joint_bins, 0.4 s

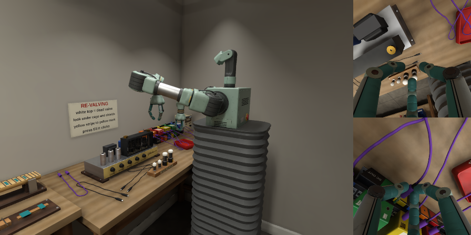R joints 99 45 -117 89 -106 80 95, 545 -305 86, 3 1 -100, -22 98 1, 6, tips 0 -15 145, 8 7 143, -3 7 142. L joints 110 32 -96 108 -108 109 -48, 453 122 265, 0 0 -100, 4 -100 0, 31, tips 0 24 147, 20 -12 146, -20 -12 146. Torso joints 422. Base. Camera -315 1071 482, 54 -82 -17, -84 -55 1

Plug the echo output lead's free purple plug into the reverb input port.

126 120 129 112 131 129 120 29 128 128 128 128 128 128 128 128 128 128 128 128 128 128 128 128 57 128 128 128 128 128 128 128 128 128 128 128 128 128
